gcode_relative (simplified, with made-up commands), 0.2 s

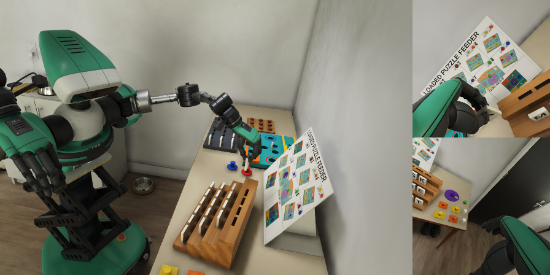R 438 -348 366, 0 0 -100, 100 0 0, 96, tips 15 -12 123, 21 106 124, 4 106 125, -13 107 122, -28 104 102. L 695 227 210, 5 11 -99, -97 -23 -8, 3, tips 15 -37 124, 24 -55 126, 6 -56 125, -10 -42 56, -22 -41 51. Base. Camera 972 -601 755, -42 77 -48, 86 51 7

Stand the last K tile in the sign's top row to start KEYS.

T2 G91 G1 X22.1 Y-40.1 Z-1.7 A-0.2 B0.0 C-0.4 S0.0
